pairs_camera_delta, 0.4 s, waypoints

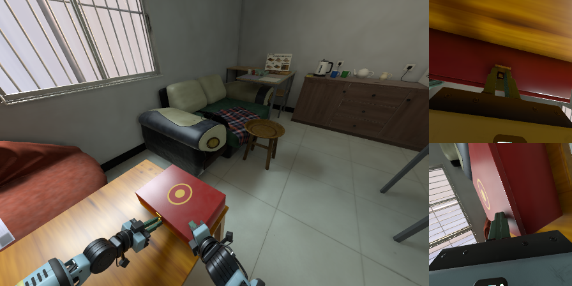R -89 325 566, -53 -7 85, 24 94 23, 0. L -250 344 622, 50 0 87, -82 -33 47, 17. Base. Head 5 35. Camera 1249, 0 -82 -57

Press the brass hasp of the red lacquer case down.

R: position x=+0 y=+2 z=+3 rotation rx=-0.3 ry=+0.2 rz=-0.1 | L: position x=+2 y=-1 z=+4 rotation rx=+0.7 ry=+0.2 rz=-0.4 | base forward=+0 left=+0 turn_left=+0.0 | head pan=+0.2 tilt=+0.0
